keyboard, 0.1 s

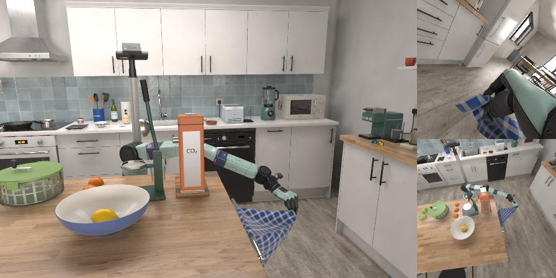R 412 646 1243, 29 93 -22, 62 -36 -70, 0, tips 10 36 124, 18 47 124, 6 45 63, -10 43 56, -22 42 51. Camera 1396, 0 22 98, 100 1 0

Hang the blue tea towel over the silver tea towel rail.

-
